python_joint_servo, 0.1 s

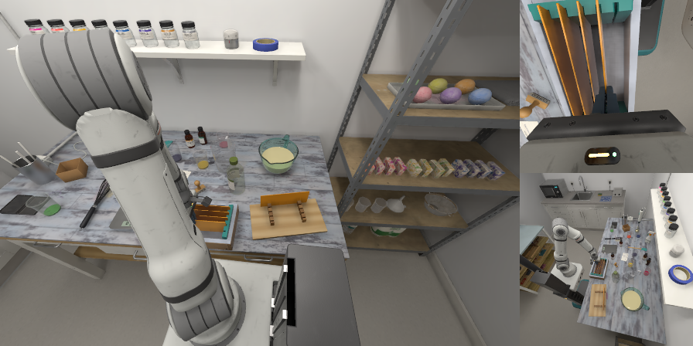R joints 58 18 143 0 19 120, 223 -266 101, 0 0 -100, -3 100 0, 2. Torso joints 605. Base. Head -84 47. Camera -68 71 757, 7 -68 -73, -99 -11 0
arm.servo_j([1.020, 0.318, 2.504, 0.002, 0.323, 2.090])
arm.gripper.move(0.002)
torso.move(0.605)
base.move(0.000, 0.000, 0.000)
head.move(-1.465, 0.820)

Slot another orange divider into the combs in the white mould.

arm.servo_j([1.020, 0.340, 2.506, 0.000, 0.299, 2.092])
arm.gripper.move(0.000)
